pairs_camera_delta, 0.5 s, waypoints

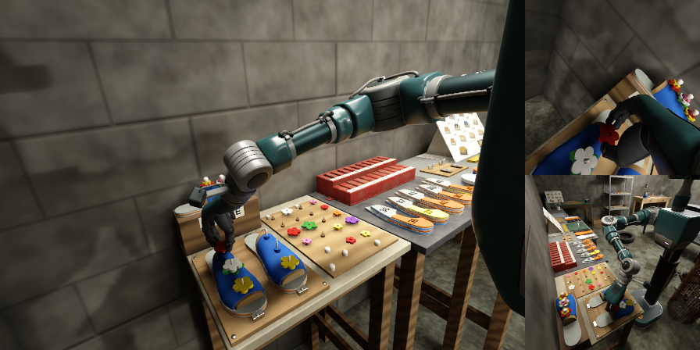R -93 157 553, 10 94 32, -74 -14 66, 28, tips 15 25 124, 24 68 125, 6 69 125, -10 42 56, -22 42 51. Base. Camera 419, -10 -94 -32

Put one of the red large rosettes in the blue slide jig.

position x=+2 y=+11 z=+3 rotation rx=+0.0 ry=+0.0 rz=+0.0 grip=-14 thumb thumb_x=+1 thumb_y=+9 thumb_z=-2 index index_x=-1 index_y=-5 index_z=-1 middle middle_x=+0 middle_y=-5 middle_z=-1 ring ring_x=+0 ring_y=+0 ring_z=+0 little little_x=+0 little_y=+0 little_z=+0 | base forward=+0 left=+0 turn_left=+0.0
